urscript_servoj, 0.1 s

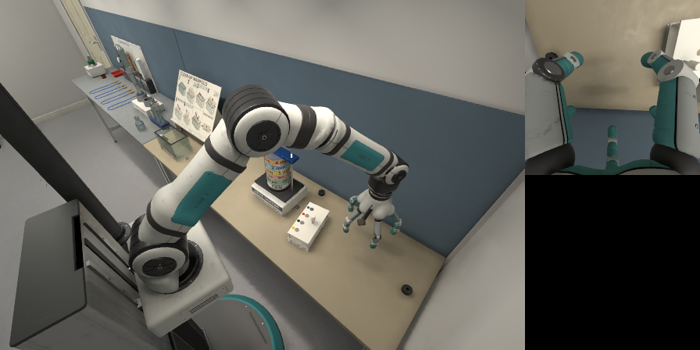R joints 14 39 90 0 51 -67, 632 -145 986, -1 0 -100, 61 79 0, 134, tips 0 -76 146, 71 -23 147, 44 61 146, -44 60 146, -71 -23 147. Torso joints 751. Base. Camera 139 -397 1696, 33 64 -69, 85 -53 -9
servoj([0.2499, 0.6864, 1.5761, 0.0006, 0.8854, -1.1624])
rq_move(38)
set_thumb([0.000, -0.076, 0.146])
set_index([0.071, -0.023, 0.147])
set_middle([0.044, 0.061, 0.146])
set_ring([-0.044, 0.060, 0.146])
set_little([-0.071, -0.023, 0.147])
set_torso([0.751])
set_base([0.000, 0.000, 0.0000])

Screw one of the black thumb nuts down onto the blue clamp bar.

servoj([0.3176, 0.7830, 1.4878, -0.0037, 0.8689, -1.3230])
set_thumb([0.000, -0.075, 0.146])
set_little([-0.071, -0.023, 0.146])
